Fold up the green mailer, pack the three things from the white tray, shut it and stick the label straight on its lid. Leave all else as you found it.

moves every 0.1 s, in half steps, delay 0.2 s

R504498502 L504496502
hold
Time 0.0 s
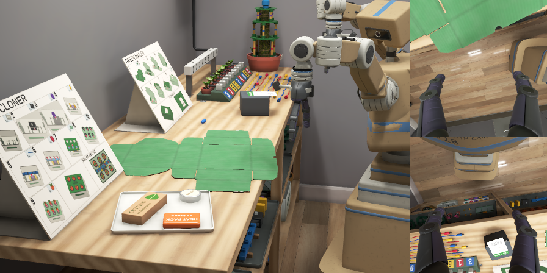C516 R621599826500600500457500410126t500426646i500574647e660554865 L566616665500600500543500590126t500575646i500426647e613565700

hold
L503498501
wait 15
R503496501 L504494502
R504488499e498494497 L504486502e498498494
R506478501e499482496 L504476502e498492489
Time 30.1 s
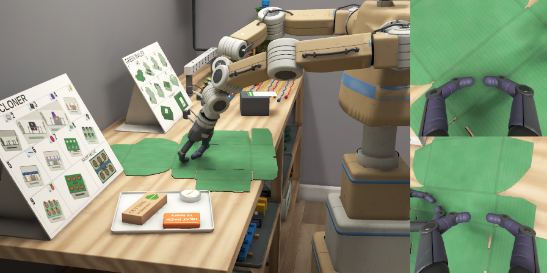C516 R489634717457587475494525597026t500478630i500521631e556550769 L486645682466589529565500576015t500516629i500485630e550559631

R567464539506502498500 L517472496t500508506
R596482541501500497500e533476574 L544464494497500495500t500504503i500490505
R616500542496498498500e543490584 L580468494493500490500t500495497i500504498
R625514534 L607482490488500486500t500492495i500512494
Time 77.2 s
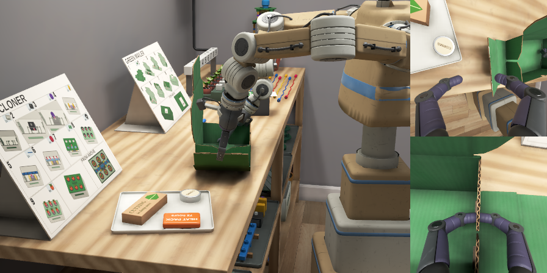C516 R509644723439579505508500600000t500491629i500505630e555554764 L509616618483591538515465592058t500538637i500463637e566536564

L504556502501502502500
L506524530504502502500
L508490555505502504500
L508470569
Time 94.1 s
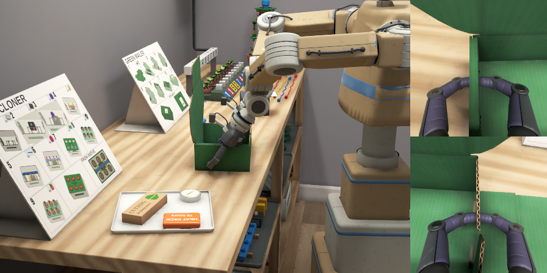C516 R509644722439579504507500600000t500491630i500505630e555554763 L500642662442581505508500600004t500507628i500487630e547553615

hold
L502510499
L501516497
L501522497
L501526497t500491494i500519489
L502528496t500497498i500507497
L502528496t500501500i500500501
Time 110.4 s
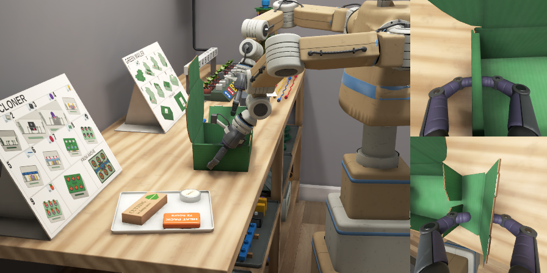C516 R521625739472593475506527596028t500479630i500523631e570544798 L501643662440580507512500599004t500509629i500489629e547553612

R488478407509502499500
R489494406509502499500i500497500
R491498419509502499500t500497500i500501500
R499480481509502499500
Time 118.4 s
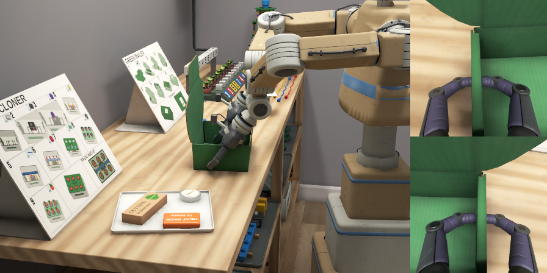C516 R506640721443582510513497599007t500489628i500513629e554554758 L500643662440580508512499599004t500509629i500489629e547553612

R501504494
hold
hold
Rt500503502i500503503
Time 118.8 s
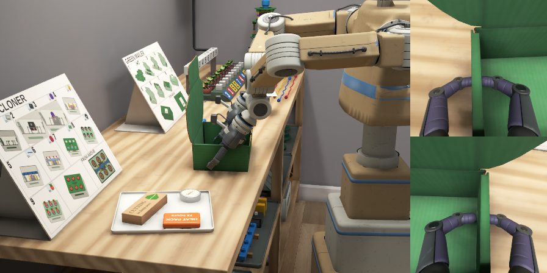C516 R506642721443581509513497599010t500488628i500514628e555555758 L500643662440580507512500599004t500509629i500489629e547553612

hold
R502502496t500503502
Rt500503501
Rt500503500
Rt500504500
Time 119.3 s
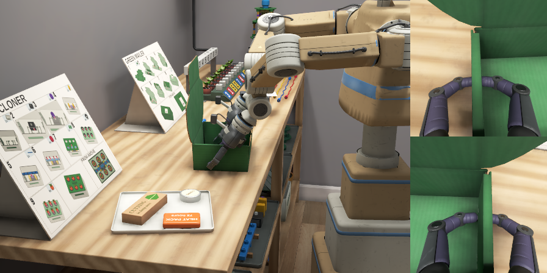C516 R506642720443581509513498599010t500491630i500517630e555555758 L500643662440580507512500599004t500509629i500489629e547553612

Rt500499499i500498499
R502498499501500502500t500501498i500494498
Rt500503497i500491496
Rt500504497i500491496
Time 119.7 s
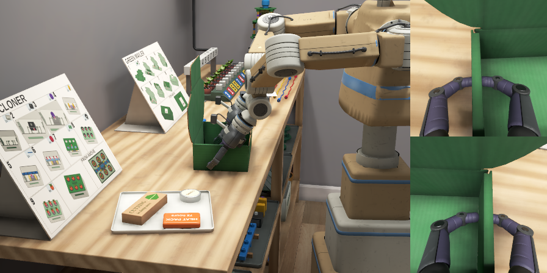C516 R506642720443582509513498599008t500493630i500518631e555555758 L500643662440580507512500599004t500509629i500489629e547553612

Rt500504497
Ri500492496
hold
Rt500503498
Ri500491496
R502498496498500501500i500492496
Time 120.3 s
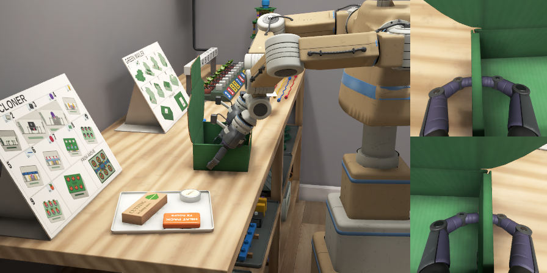C516 R506642720443581510513497599005t500494629i500516630e555555758 L500643662440580507512500599004t500509629i500489629e547553612

R501498497494500502500t500503499i500493497
R501500497489500502500t500502499
R500506500
R501514502497498502500i500493497
R501520502t500501499
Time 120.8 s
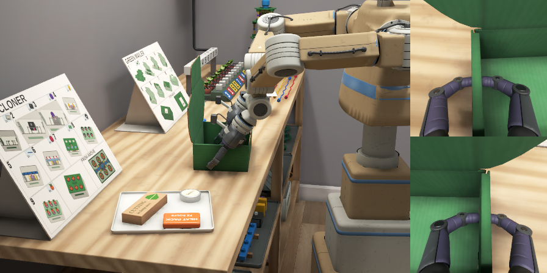C516 R506642720442581506513502599005t500494629i500516630e555555760 L500643662440580507512500599004t500509629i500489630e547553612

R502526503i500493498
R502528503
R501530504
Ri500494498
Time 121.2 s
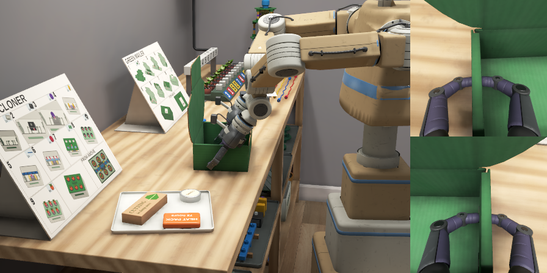C516 R506643720443582506514502599005t500494628i500516629e555556760 L500643662440580507512500599004t500510629i500489630e547553613

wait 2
R501528504
Ri500495499
R500530507i500498500
Rt500499500i500501500
Rt500496500i500503500
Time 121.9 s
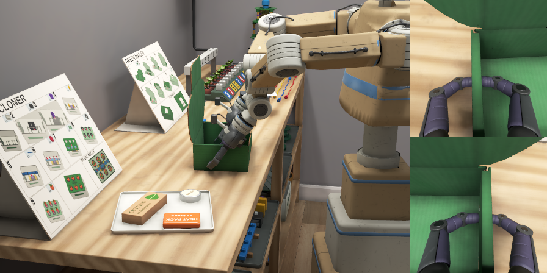C516 R506644720444583507514501599005t500494628i500516629e555556760 L500643662440580508512499599004t500509629i500489630e547553613

hold
hold
hold
R501512504501498512500t500492501i500504500
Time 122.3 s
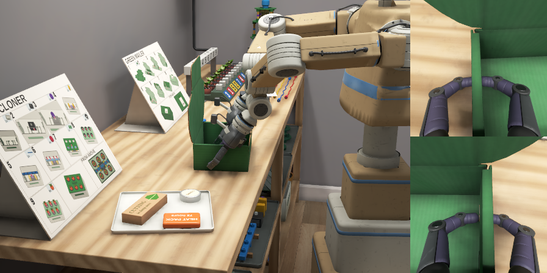C516 R506644720446584506513502599011t500491628i500519630e555556760 L501643662440580507512499599004t500510629i500489630e547553613

R502498503502498511500t500490501i500505500
R501484502503498508500t500490502i500502501
R504468502503498505500t500491501i500502501
R510446500t500488501i500507501
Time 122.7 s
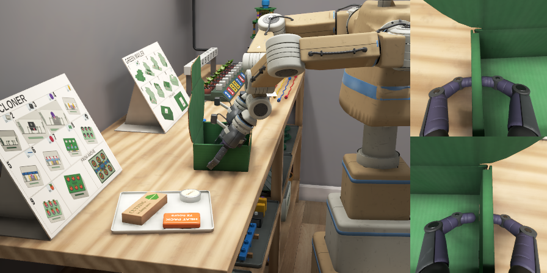C516 R506643720446584506513501599021t500484629i500522630e555555760 L501643662440580507512500599004t500509629i500489629e547553613

R517428500500500507500t500491500
R522418500e498442504
R519420504501498504500t500498500e503430501
R514442517502480506500t500499500e515444543
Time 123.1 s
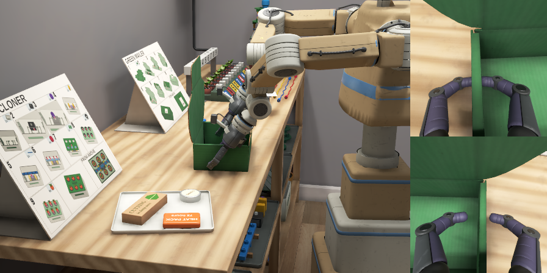C516 R508633720443582507512500599039t500471630i500528631e555549762 L501643662440580507512500599004t500509629i500489629e547553613

R509460535500462507500
R507466549497448507500
R504464553497442507500
R504462553497440509500
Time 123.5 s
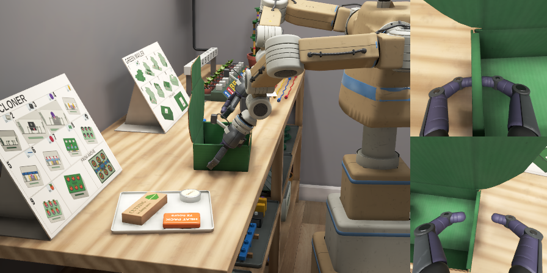C516 R511620724439579498498500600044t500469630i500530631e558537772 L501643662440580507512499599004t500510629i500489629e547553613

R499462549497440509500
R473466542497446509500
R446472532496458508500
R433484502498478504500
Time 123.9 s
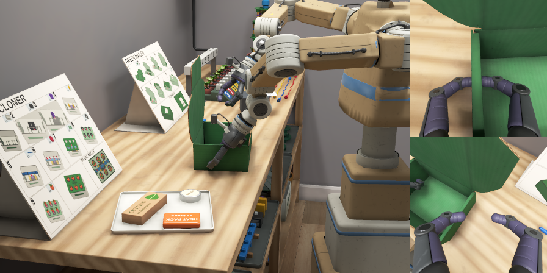C516 R512612735441576471456501590044t500469630i500530631e575539802 L501643662440580507512500599004t500509629i500489630e547553612

R434494470499492503500e457496459
R456498450
R482498449500502500500
R504498466496512498500
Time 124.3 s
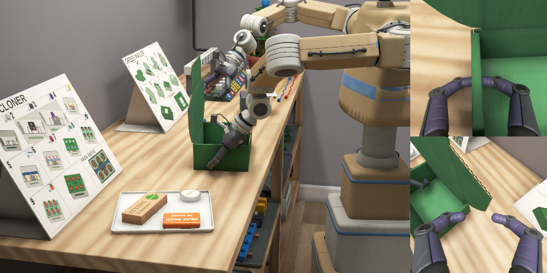C516 R499609735446573458438500579044t500469630i500530631e574540802 L501643662441580507512500599004t500509629i500489630e547553612

R510496483492526496500
R505494489487550492500
R499490488478572489500
R505488489463588484500
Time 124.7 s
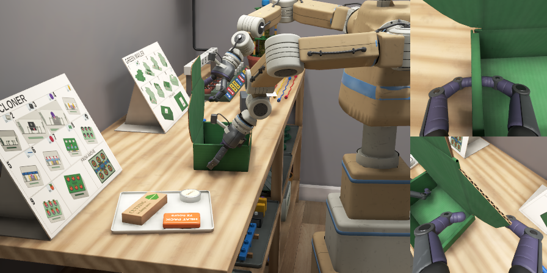C516 R497609728444573461446504584044t500469630i500530631e570540796 L501643662440580507512500599004t500509629i500489630e547553612

R510486490450594480500
R515484490443586481500i500499499
R520484487441574484500i500498499
R520492484449558486500
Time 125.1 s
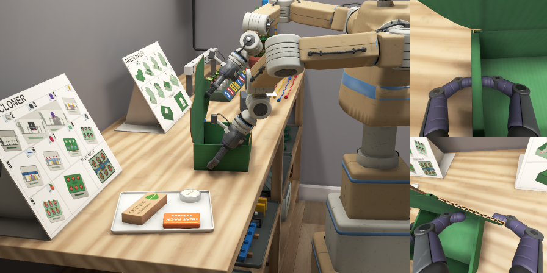C516 R498607727435573480506532595045t500469630i500531631e565540789 L501643662440580507512500599004t500509629i500489630e547553612

R520498477461544488500
R520504462488514496500i500497499
R518508449515484504500
R513512441537462509500
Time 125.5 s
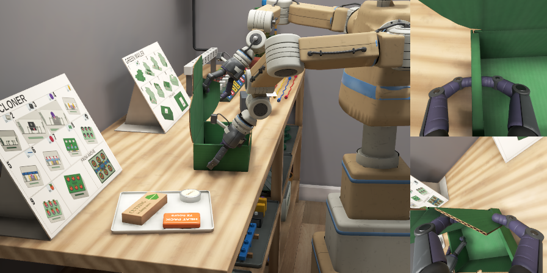C516 R502605724434573482548560564045t500469630i500531630e563541787 L501643662440580507512500599004t500509629i500489630e547553612

R506514438547450512500
R498512443547450512500
R488508450541456511500i500498501
R477504455529466507500
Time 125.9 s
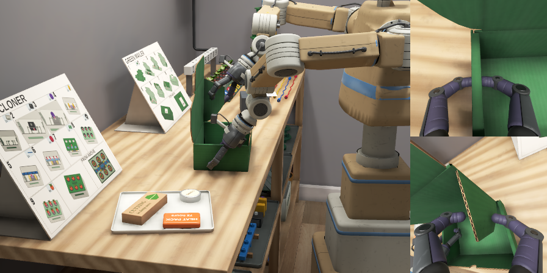C516 R504608713434573483527545585044t500469630i500530630e558540775 L501643662440580507512500599004t500509629i500489630e547553612

R468502464518478505500
R460502474508490504500
R458504480
R461504488
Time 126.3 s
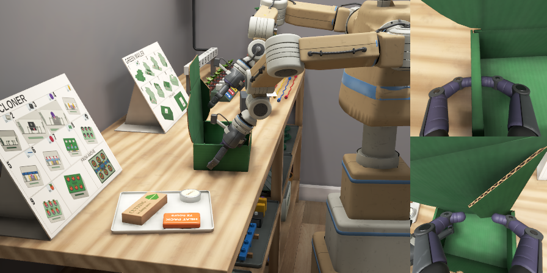C516 R500609703434573483502524597044t500469630i500530631e556539765 L501643662440580508512499599004t500509629i500489630e547553612

R465506495500500500500
R479504497
Ri500500501
Ri500501501
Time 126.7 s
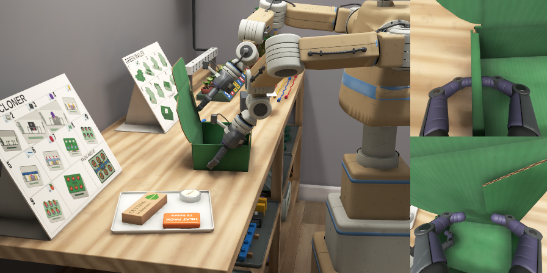C516 R491611700434573483501523597042t500469630i500528630e555541761 L500643662440580507512500599005t500509629i500488630e547553612

hold
Ri500502502
hold
Ri500502502
Ri500503502
hold
R504500499
R528500503i500503502
R556500508 Lt500488492i500519488
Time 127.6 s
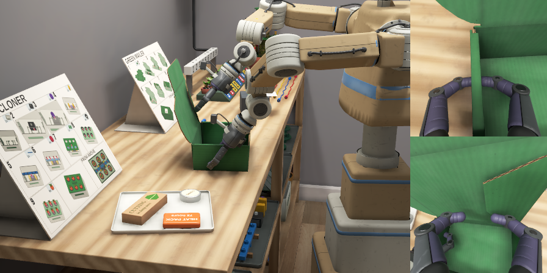C516 R490611700434573483500523597043t500469630i500529630e555542760 L500643662440580507511500599004t500509629i500489630e547553613

R581498513i500503502 L506508498501504502500t500496498i500507497
R593498512497504499500t500507500i500496501 L506502498500504500500t500501500i500499500
R591498516483526497500i500490499e499492496 L506498498502502499500t500503500i500497500
R580498518467550494500i500502500e500470471 L505492497502502499500t500501500i500499500
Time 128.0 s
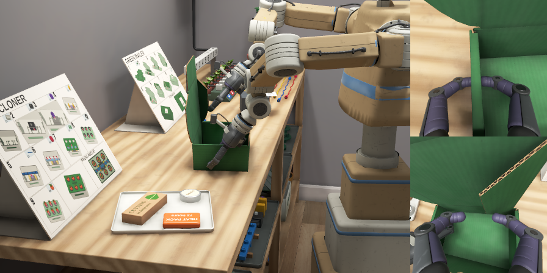C516 R503611702434573483501524597045t500470630i500532632e555541764 L501643662441581507512500599005t500510629i500488630e547553613

R560496520454568493500t500503500e503440440 L505490497500502500500t500502500i500498500
R542496522448580492500e510426426 L504484499t500507501i500495500
R530498523448582492500t500502500e518426423 L510458500t500519501i500484500
R527498523446586491500t500502500e519442436 L518430498502498499500t500507500i500494500
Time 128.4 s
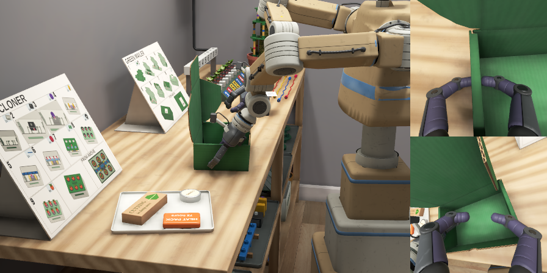C516 R517611706431572489537548579037t500477630i500531632e556533758 L501641662442581507513500599010t500513629i500486630e547552612

R526498524446584491500t500500499i500496499e517464457 L528406491505492497500t500512500i500487501
R523498523446584491500t500504497i500487496e514472474 L535394484510482490500t500511506i500486509
R519500521444582492500t500501500i500490499e509482489 L539410471520464477500t500513507i500486508
R514504517444580497500i500495500e501498504 L539442461530446465500
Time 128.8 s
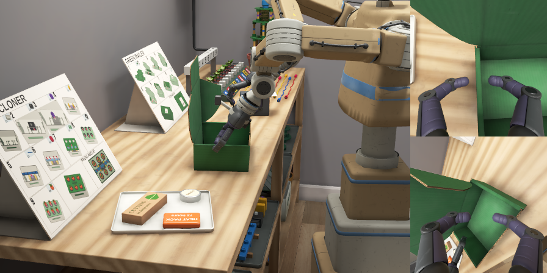C516 R522611711433574502574565518036t500478630i500531632e560521745 L506625660443582508509496600038t500527630i500473631e547543609

R508508516443582498500t500497501i500498500e494512516 L540456456536438461500e516460441
R505510514443580498500t500503498i500490496 L537462455535440462500e521464435
R502512513442580501500t500501500i500497500 L531468464529450468500e517490443
R499514513443580502500t500504498i500492497e495510518 L524478474520464477500e511502456
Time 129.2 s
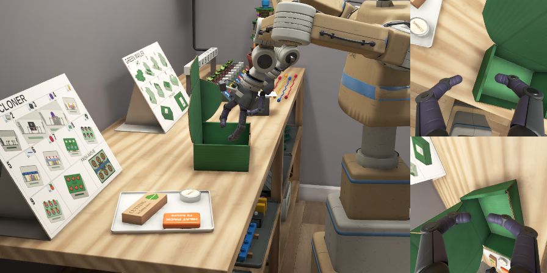C516 R525613715439579508564555446027t500479630i500522630e561519744 L514613652461592510467476591059t500538637i500462638e550532598

R498514511443580502500t500499501i500503502e496506519 L514488485511482488500t500501501
R498512511443576502500e493516529
R500512510455562502500e491520530
R500508510467544501500t500499501e495514525
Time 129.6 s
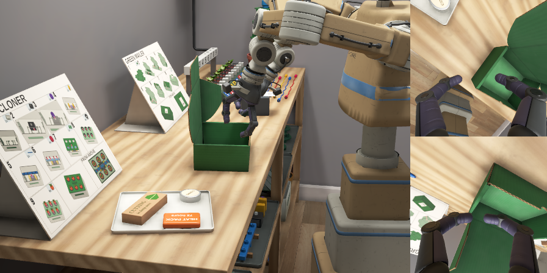C516 R524617718444582508515520403019t500481629i500517629e559522749 L518609647471595515445471578060t500538638i500462638e554530588

R501502504482524502500e497510514
hold
R503498501500500500500
R503498501
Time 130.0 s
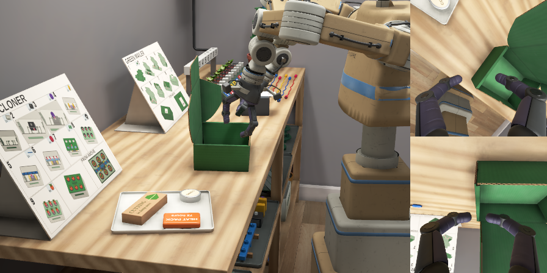C516 R524618719445584507487500401024t500480630i500520630e558524753 L518609647471595515445471578060t500539638i500462638e554530588

hold
hold
R504498502 L502496503
R505498504
hold
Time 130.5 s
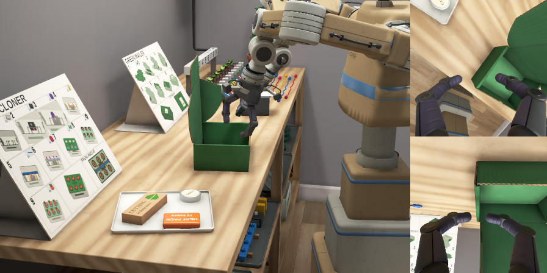C516 R524619719446584507487500401024t500480630i500520630e558525753 L518609647471595515445471578060t500539638i500462638e554530588

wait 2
Lt500502501i500498501
Lt500510506i500490506
Lt500523509i500480509
Lt500529507i500474508
Lt500524502i500478503
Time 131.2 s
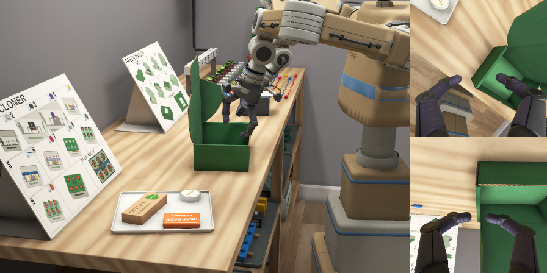C516 R524619719446584507488500401024t500480630i500520630e558525754 L518609647471595515445471578067t500542640i500459640e554530588

Li500484499
Lt500506499i500492499
hold
Lt500501500
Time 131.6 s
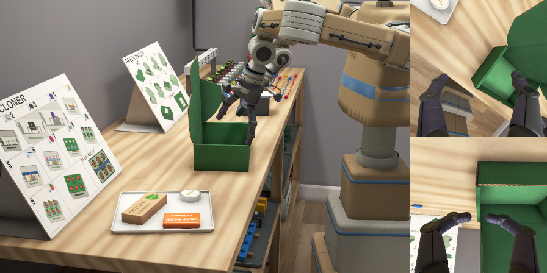C516 R524619719446584507488500401024t500480630i500520630e558525754 L518609647471595515445471578126t500573647i500430647e554530588

Lt500499500 B500502496
Lt500499500 B500509486
R503498501 B499519471
B499529456
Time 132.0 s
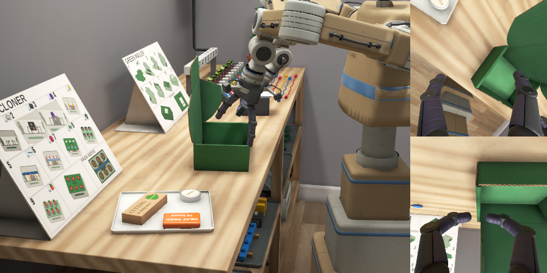C516 R524619719446584507487500401024t500480630i500520630e558525754 L518609648471595515445471578126t500575646i500426647e553530588

B499536445
B500542436
B500544432
B500545430
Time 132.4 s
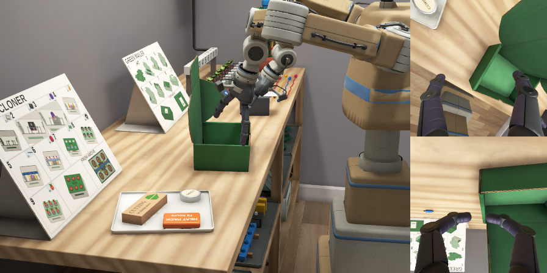C516 R529619721447584514475500403024t500480630i500520630e568525750 L514609650473595518455471585126t500574646i500426647e542530586

B500543434
B499539440
B499532451
B499524464
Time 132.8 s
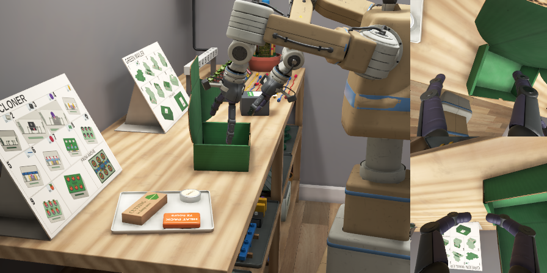C516 R538619721451584524455500411024t500480630i500520630e581525743 L508609655478595523474471592126t500574646i500426647e522530588

B500514479
hold
hold
hold
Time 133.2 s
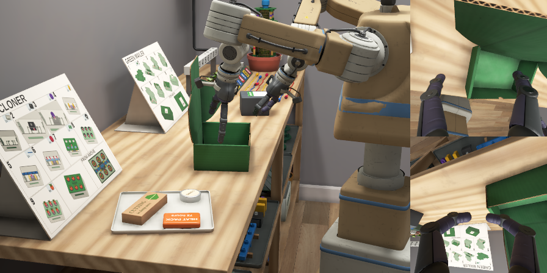C516 R542619721454584530445500416024t500480630i500520630e588525737 L506609658481595526484471594126t500574646i500426647e512530590

hold
hold
hold
L503498501
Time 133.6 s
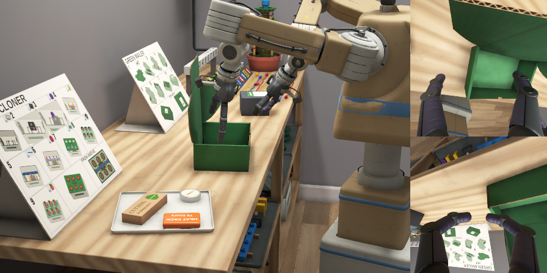C516 R542619721454584530445500416024t500480630i500520630e588525737 L506609659481595526484471594126t500574646i500426647e511530590

hold
hold
L503496491501484494500t500497500i500503500
L505496479502468489500t500488500i500512500e502494496
L507498471503456486500e504484492
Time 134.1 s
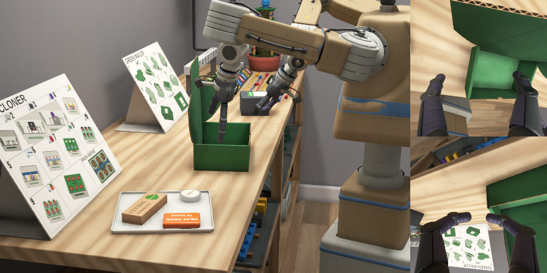C516 R542619721454584530445500416024t500480630i500520630e588525737 L506609659481595526484471594126t500574646i500426647e511530590

L507498468502448484500t500490499i500510499e504480488
L508498466502444482500t500493499i500510499e504484485
L508496466501444480500t500494500i500511500e500494478
L504496463501442480500t500495500i500512500e497506478
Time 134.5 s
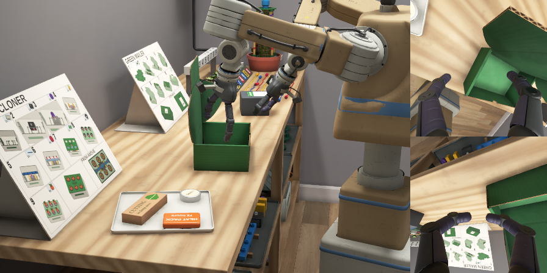C516 R542619721454584530445500416024t500480630i500520630e588525737 L507609653483596522453472584107t500562646i500439647e512527587

L504498463502444482500t500494500i500512500e498504475
L502500457502444482500t500493500i500505500e503492469
L497500453501446480500t500492500i500505500e503494462
L485502442501446480500t500492500
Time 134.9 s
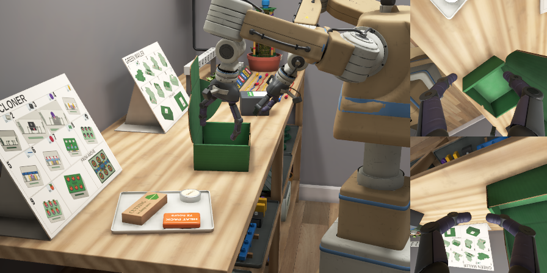C516 R542619721454584530445500416024t500480630i500520630e588525737 L508609645488598518419481555086t500554646i500452647e512527582

L467504430499454484500t500501500i500506500
L448510424496476491500t500492500i500521497
L432514421495498496500t500498500i500501500
L423514419493508500500t500497500i500495500
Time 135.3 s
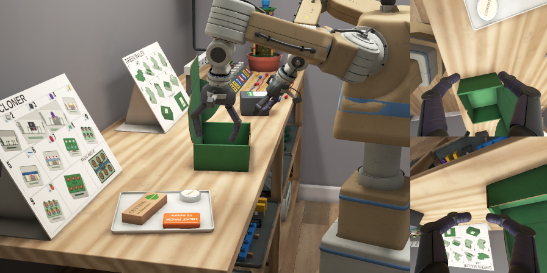C516 R542619721454584530445500416024t500480630i500520630e588525737 L504610632496599515402493519073t500546646i500457647e513528570

L424514424492512503500i500490501e504506478
L426514422492514503500e502504489
L423512422494514502500e499506496
L423514422494512502500t500499500
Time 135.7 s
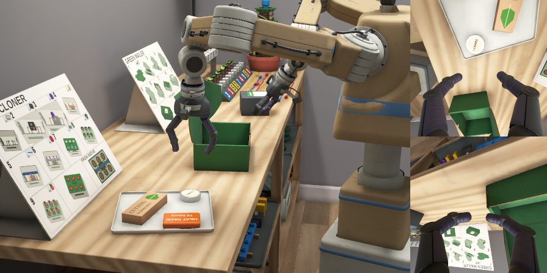C516 R542619721454584530445500416024t500480630i500520630e588525737 L487614614498599511402496521068t500544646i500459646e514531561

L423516422493512504500
L426522427493512504500
L436532435493512504500
L463540463495508503500
